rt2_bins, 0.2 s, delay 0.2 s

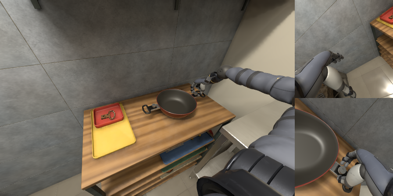R 502 -612 92, -1 0 -100, 100 5 -1, 31, tips 15 24 125, 24 70 125, 7 70 126, -10 40 66, -21 39 59. L 352 446 257, 0 0 -100, -100 0 0, 96, tips 15 12 123, 21 -106 124, 4 -106 125, -13 -107 122, -28 -104 102. Base. Head -27 39. Camera 126 -40 528, 69 -35 -63, -45 -89 0

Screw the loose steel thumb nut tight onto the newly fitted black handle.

0 128 128 128 129 127 176 190 128 132 128 128 125 128 128 125 128 128 128 128 128 128 128 128 128 128 128 128 128 0 128 128 128 128 128 128 128 128 128 128 128 128 128 128 128 128 128 128 128 128
